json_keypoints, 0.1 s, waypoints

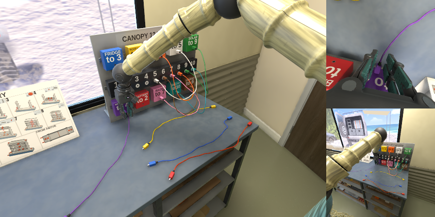R 914 -169 937, 17 -2 -99, 12 99 0, 26. Camera 231 162 1439, 64 -54 -55, -66 -75 -3
{"arm": {"points": [893.7, -166.5, 1055.6, 911.2, -192.0, 937.4, 916.5, -146.4, 937.3]}}

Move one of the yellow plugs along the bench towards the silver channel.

{"arm": {"points": [849.5, -172.5, 1145.9, 875.6, -189.4, 1027.8, 863.1, -145.1, 1027.6]}}
